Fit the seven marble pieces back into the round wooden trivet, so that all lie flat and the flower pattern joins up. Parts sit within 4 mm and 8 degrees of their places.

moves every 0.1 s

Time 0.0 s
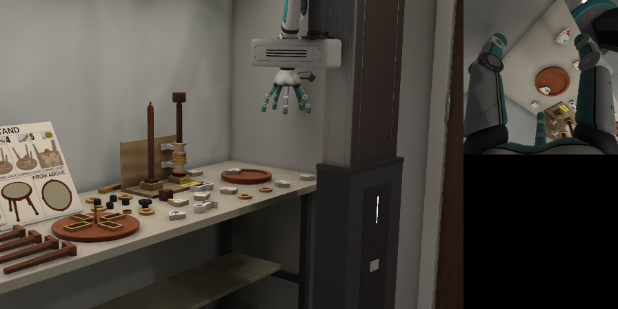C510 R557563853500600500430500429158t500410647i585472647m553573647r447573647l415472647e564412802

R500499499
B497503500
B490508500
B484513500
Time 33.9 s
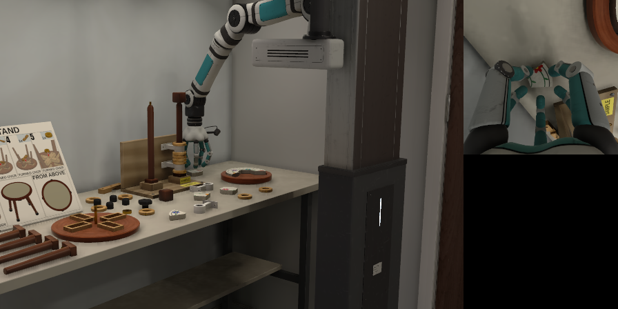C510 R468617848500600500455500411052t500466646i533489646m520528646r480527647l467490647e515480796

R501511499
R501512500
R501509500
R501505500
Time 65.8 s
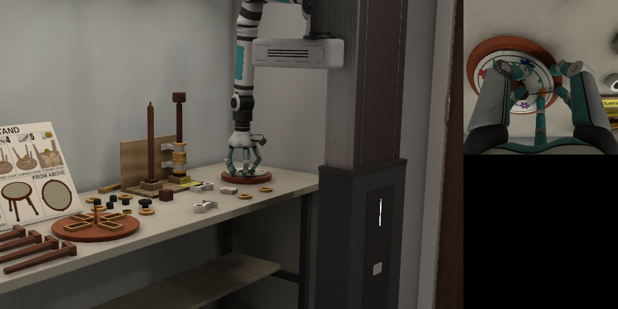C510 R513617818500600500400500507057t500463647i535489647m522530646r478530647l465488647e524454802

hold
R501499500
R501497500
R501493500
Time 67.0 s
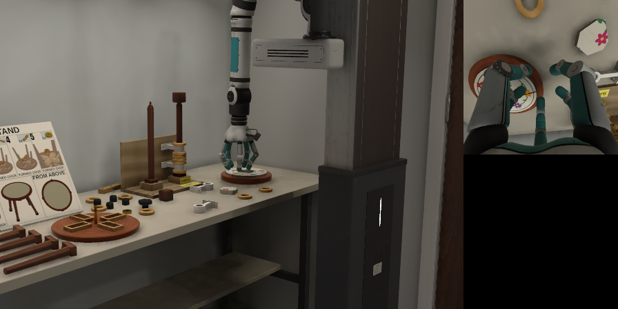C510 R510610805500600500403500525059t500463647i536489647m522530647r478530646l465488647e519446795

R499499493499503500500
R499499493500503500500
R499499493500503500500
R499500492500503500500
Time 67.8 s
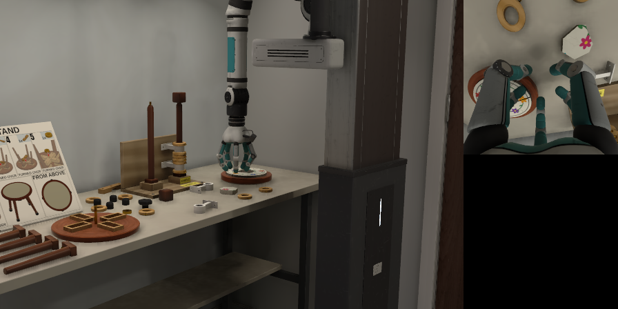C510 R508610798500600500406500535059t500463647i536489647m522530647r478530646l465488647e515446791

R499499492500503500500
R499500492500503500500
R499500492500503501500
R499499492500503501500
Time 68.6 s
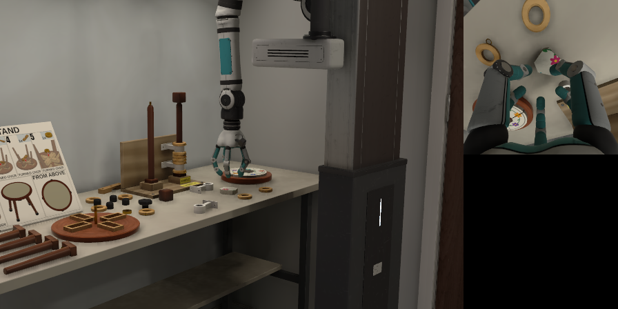C510 R503612780500600500418500557059t500463647i536489647m522530647r478530646l465488647e505447781

R496514476500510500500
R499513490
R501509498
R501504501500501501500
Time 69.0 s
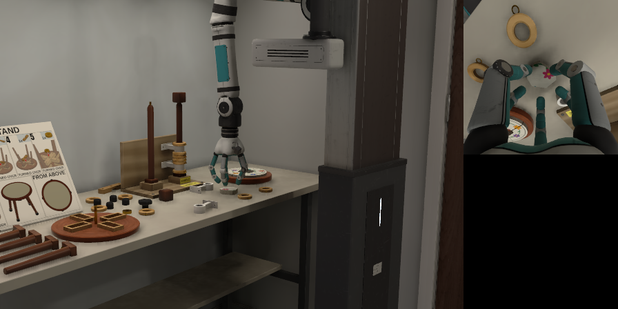C510 R502617776500600500421500562059t500463647i536489647m522530647r478530646l465488647e501452777

hold
hold
R501505500
R501511500
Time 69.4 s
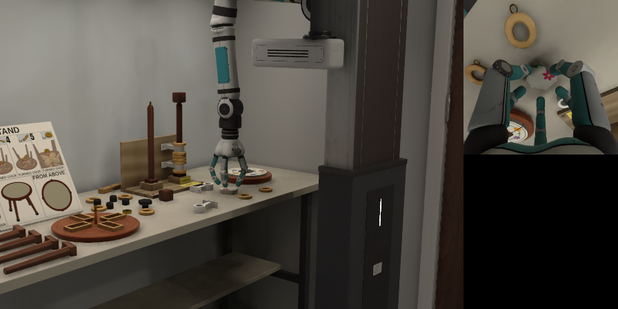C510 R502618776500600500422500562059t500463647i536489647m522530647r478530646l465488647e501453777

R501512500
R501509500
R501505500
hold
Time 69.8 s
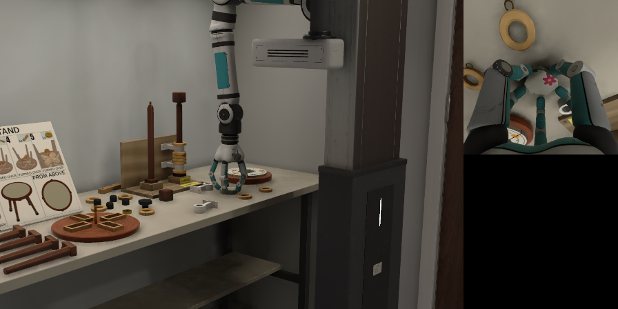C510 R502623776500600500422500562059t500463647i536489647m522530647r478530646l465488647e500458778

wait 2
Rt500504500i496501500m498497500r502497500l504502500
Rt500506500i495501500m497496500r503496500l505502500
Rt500501500i495502500m499498500l505502500
Ri495502499m500499499r503496500l505502499
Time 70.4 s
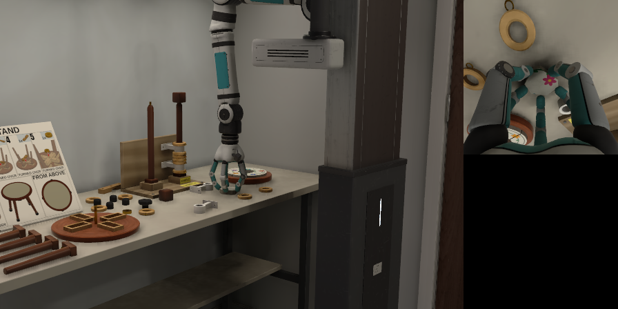C510 R502622776500600500422500562054t500465647i532490647m521530647r480527646l468490647e500458778

Ri495502500r503496500l501500500
Ri499500499r503496500
Rt500502499i498500499r501499499l502501499
Rt500506498i493502497m496494498r504495497l508503497
Rt500507498i491503497m495493498r505494497l510503497
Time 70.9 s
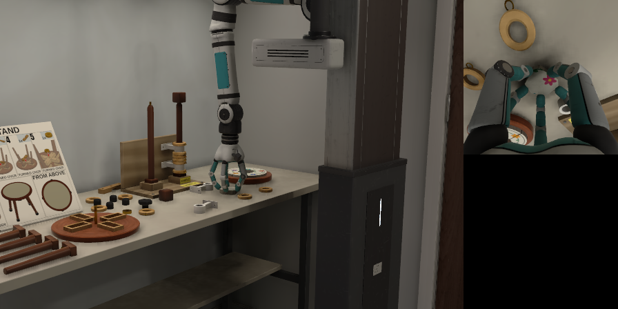C510 R502622776500600500422500562052t500465647i531490647m521530646r482525647l469490647e500458778

hold
Rl507502498
Rt500503499i494502498m497494498r503496498l506502498
Rt500503499i492503497m496493497r504495497l507502497
Rt500504499i491503497m495492497r504494497l509503497
Rt500505498i490504496m494491496r505493496l510503496
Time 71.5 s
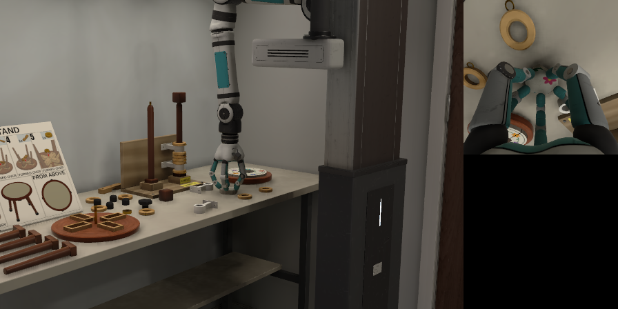C510 R502622776500600500422500562044t500470645i527491646m519527646r484522645l473491646e500457778

Ri489504495m494490496r506492496l511503495
Rt500506497i487504494m493489495r507491495l512504494
R502501499t500507497i487505494l513504494
R502499499
R501493500
R501482500
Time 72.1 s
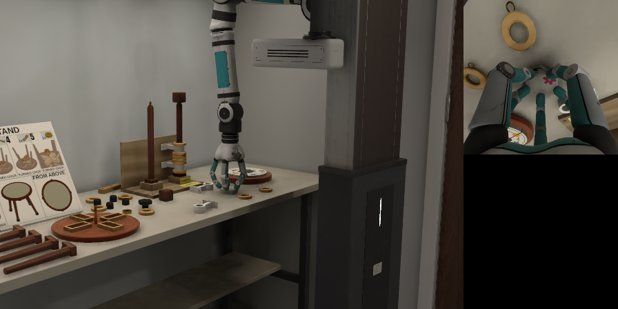C510 R502621776500600500422500562044t500470645i527491646m519527646r484522645l473491646e500456778

R502473502
R503470505
R505475515
R509485529500501500500
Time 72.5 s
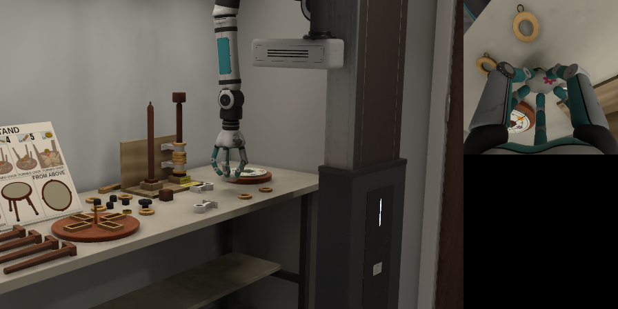C510 R503611778500600500422500562044t500470645i527491646m519527646r484522645l473491646e504445779

R511493534
R510497529500501500500
R508499523
R507499521500501500500
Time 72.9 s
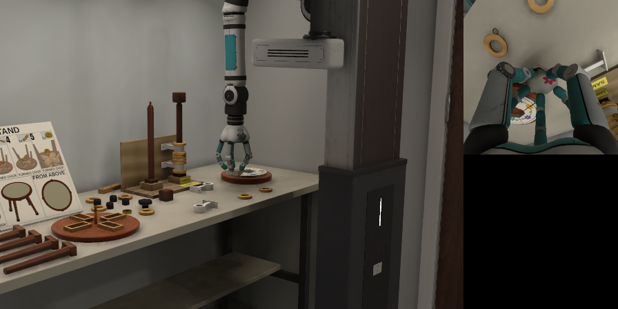C510 R507608792500600500423500564044t500470645i527491646m519527646r484522645l473491646e512444788

R506499521
R507499523500501500500
R511499534500501500500
R514499546500502500500
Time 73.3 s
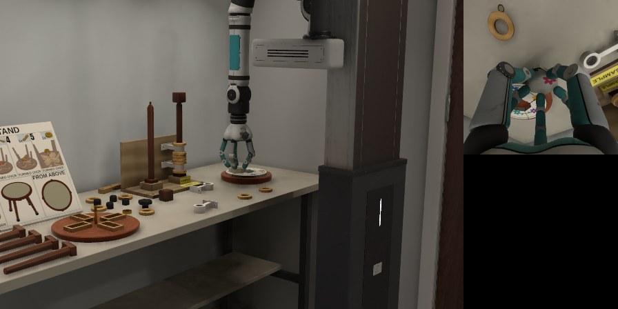C510 R509608801500600500424500564044t500470645i527491646m519527646r484522645l473491646e518444794

R516499553
R516499556500502501500
R515501548500502500500
R511506534
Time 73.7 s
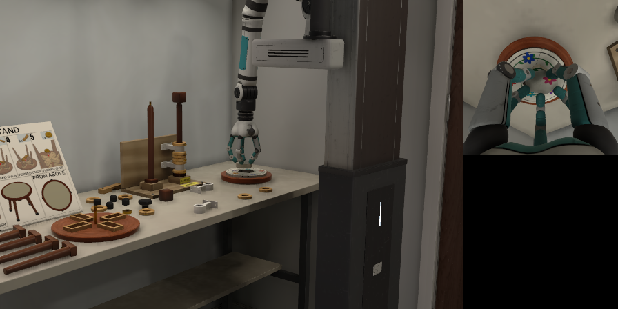C510 R516608824499600500426500567044t500470645i527491646m519527646r484522645l473491646e531447804

R507508519501501500500
R503507507
R501505501
hold
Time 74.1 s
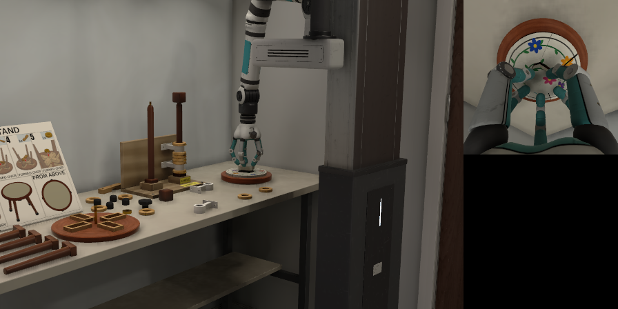C510 R518612832500600500426500568044t500470645i527491646m519527646r484522645l473491646e533452806

hold
hold
hold
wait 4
R501501499500499500500
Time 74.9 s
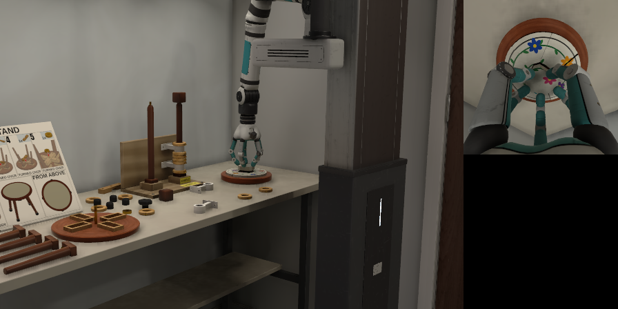C510 R518612832500600500426500568044t500470645i527491646m519527646r484522645l473491646e532452806

R500503499
R500504499500499500500
R501504499
R501504500
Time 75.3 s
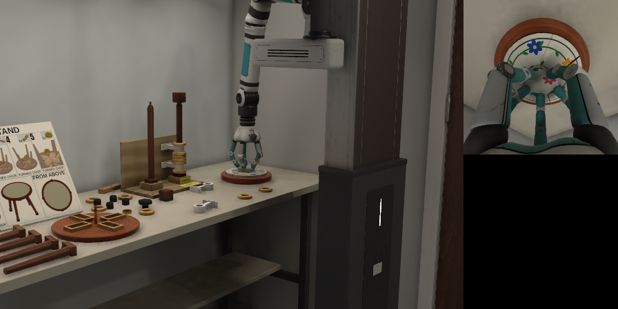C510 R518614831500600500425500567044t500470645i527491646m519527646r484522645l473491646e532454806

R501504500
R501505499
R501505499
hold
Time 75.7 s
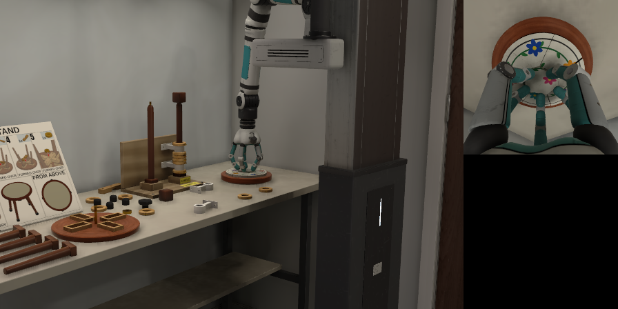C510 R518617832500600500425500567044t500470645i527491646m519527646r484522645l473491646e532456807

hold
R500499500
Rt500501499i493503497m496493497r503496497l507502497
Rt500486502i510497501m506506501r493511502l489497501
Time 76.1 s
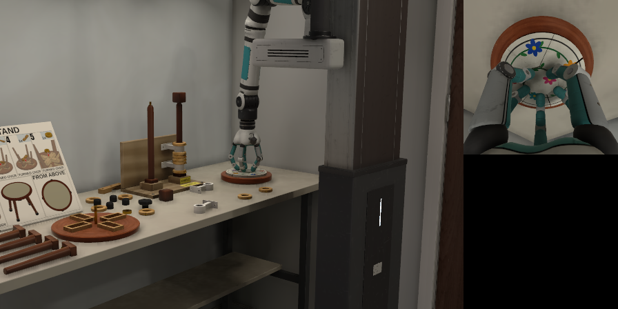C510 R518617832500600500425500567044t500470645i528491646m519527646r484521645l473491646e532456807

R501499499t500474502i527492501m515519501r483524502l473491501
Rt500471501i531490501m517523501r481527502l469490501
Rt500480500m513518500r485520500
Rt500491499i514495499r490514498l488496499
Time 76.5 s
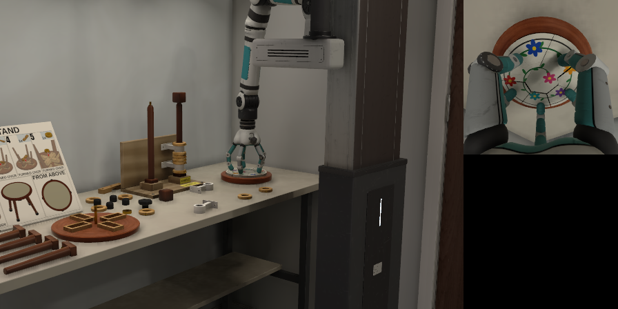C510 R518617831500600500425500567102t500440647i556482647m535548647r466547647l444482647e532456807

Ri506498500r493509499l496499500
Ri501500500m501501500r498502500
R501497500r501498500
R501494500
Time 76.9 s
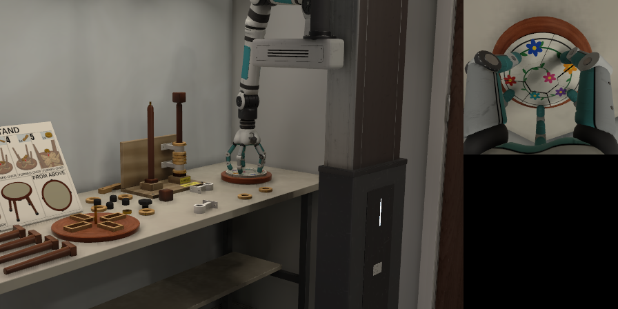C510 R518616832500600500425500567108t500438646i559481647m536550647r463551646l442481647e532456807

R501482499r502498500
R501467499
R503455495
R507448489
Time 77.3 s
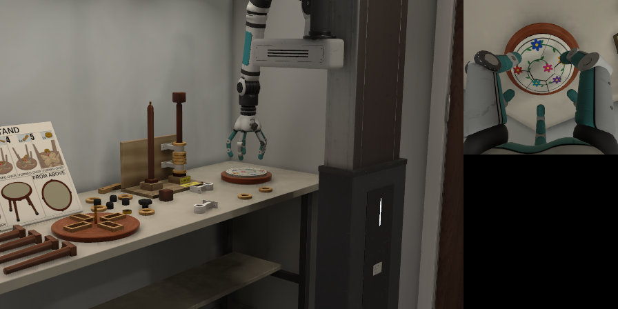C510 R519604831500600500425500567107t500438646i559481647m536550647r464550646l442481647e533444804

R512450480
R517457473
R514471478
R507486489
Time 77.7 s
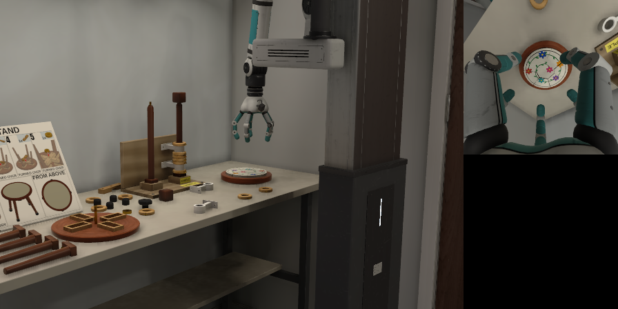C510 R525585821500600501425499567107t500438646i559481647m536550647r464550646l442481647e538425797

R502496497
hold
R501499500
hold
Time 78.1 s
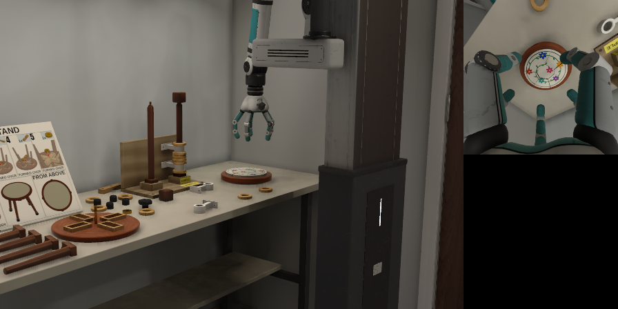C510 R525585821500600500425500567107t500438646i559481647m536550647r464550646l442481647e538424796

hold
hold
hold
hold
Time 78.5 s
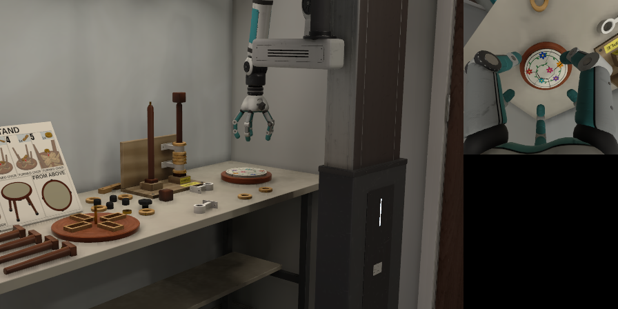C510 R525585821500600500425500567107t500438646i559481647m536550647r464550646l442481647e538424796

hold
hold
hold
hold
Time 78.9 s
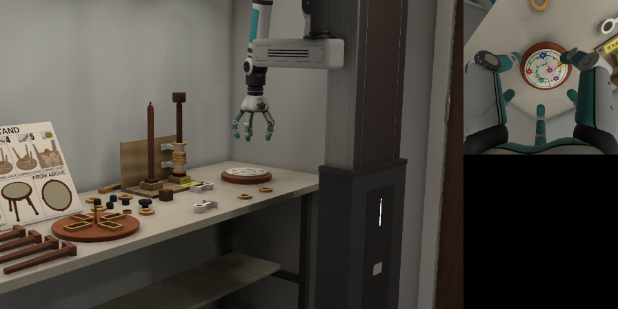C510 R525585821500600500425500567107t500438646i559481647m536550647r464550646l442481647e538424796

done
